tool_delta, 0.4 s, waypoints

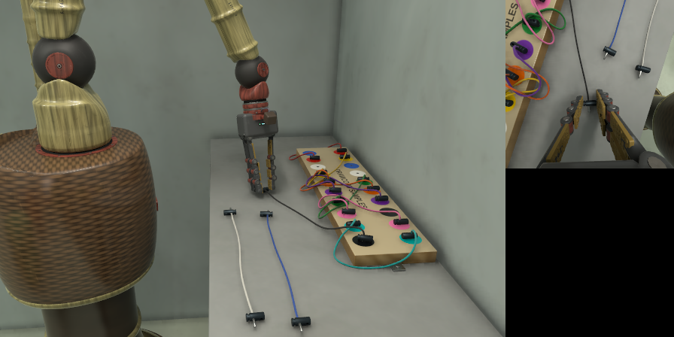R 28 444 1001, 11 97 -21, -90 1 -43, 28. Base. Camera 475, 0 37 93, 100 0 0

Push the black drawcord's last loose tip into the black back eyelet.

R562496401488505545498 B500500500
